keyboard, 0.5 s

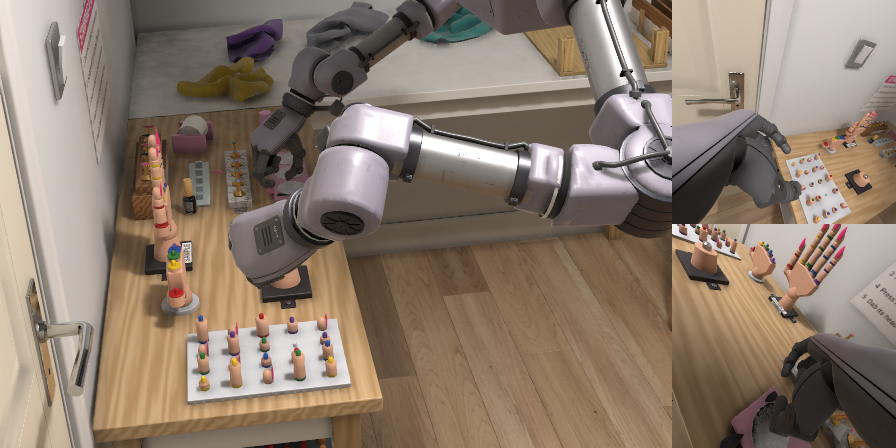R -148 914 1873, 0 100 1, -83 0 -55, 14, tips 16 26 108, 23 67 109, 5 44 74, -11 40 66, -27 38 60. L -101 639 1139, 8 69 72, 99 -16 4, 24, tips 15 -20 125, 23 -73 125, 5 -43 74, -11 -40 66, -27 -38 59. Base. Camera 949, -2 47 88, 100 5 0

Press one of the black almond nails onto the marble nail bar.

R> a12 f2 s1 q35 L> x1
